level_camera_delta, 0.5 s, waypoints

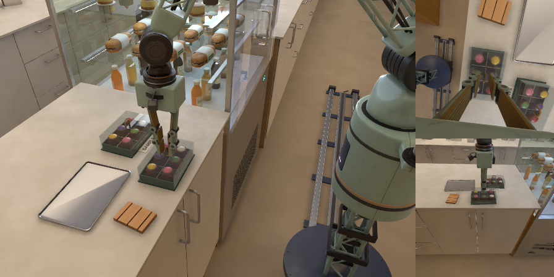R -129 656 810, 0 100 0, -95 0 31, 26. Base. Camera 748, 0 61 79, 100 -1 0

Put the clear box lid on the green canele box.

R508461500500501500540 B500500500
